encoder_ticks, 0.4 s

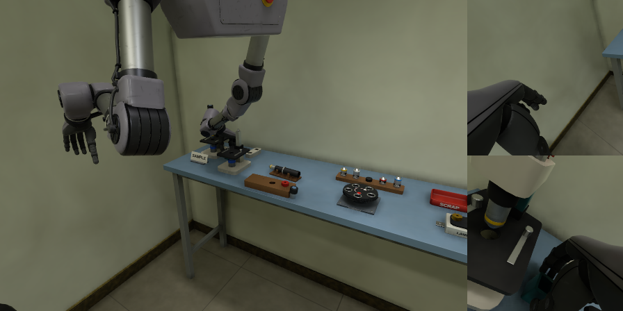R joints 13 0 46 -42 -65 110, 430 -369 46, 0 0 -100, 1 -100 0, 39, tips 15 20 124, 23 74 125, 5 74 125, -11 40 66, -27 38 60. L joints -28 17 130 13 -64 3, 330 301 256, 1 -1 -100, -99 14 -1, 96, tips 15 12 123, 26 -105 124, 5 -106 125, -16 -106 122, -40 -102 103. Torso joints 681. Base. Camera -570 548 561, 67 -64 -37, -70 -71 -4
2192,2043,2567,1571,1310,3301,39,15,20,124,23,74,125,5,74,125,-11,40,66,-27,38,60,1730,2236,3532,2200,1324,2087,96,15,12,123,26,-105,124,5,-106,125,-16,-106,122,-40,-102,103,681,0,0,2048

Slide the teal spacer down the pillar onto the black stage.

2196,2043,2555,1569,1317,3307,33,15,24,125,23,70,126,5,69,126,-11,41,66,-27,38,60,1730,2236,3532,2200,1324,2087,96,15,12,123,26,-105,124,5,-106,125,-16,-106,122,-40,-102,103,681,0,0,2048
